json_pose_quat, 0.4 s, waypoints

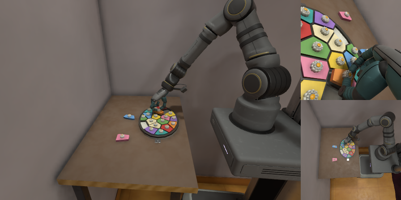R 415 -144 883, 0 0 -100, 89 45 0, 6, tips 15 25 91, 15 50 92, 6 37 58. Base. Camera 383 513 1289, 9 -88 -47, -99 -10 -1
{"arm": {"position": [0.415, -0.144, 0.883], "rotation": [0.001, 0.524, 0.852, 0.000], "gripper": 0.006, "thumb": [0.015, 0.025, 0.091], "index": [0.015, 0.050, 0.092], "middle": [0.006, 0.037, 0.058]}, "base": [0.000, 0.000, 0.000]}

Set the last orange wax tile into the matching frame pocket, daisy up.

{"arm": {"position": [0.415, -0.144, 0.879], "rotation": [-0.004, 0.539, 0.842, -0.001], "gripper": 0.000, "thumb": [0.015, 0.027, 0.090], "index": [0.015, 0.047, 0.091]}}
